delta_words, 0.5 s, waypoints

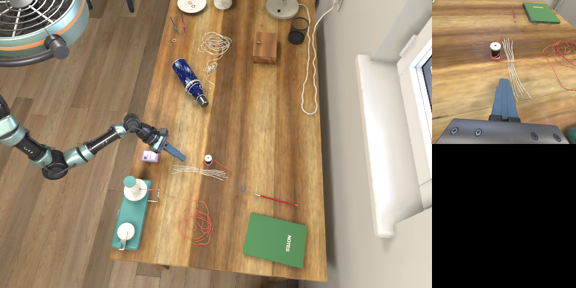R -143 1176 523, 68 68 -26, -35 0 -93, 0. Camera 1954, -1 90 44, 100 1 0

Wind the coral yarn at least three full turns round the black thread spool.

R right 26 down 4 away 54 tipaway 0 open 1
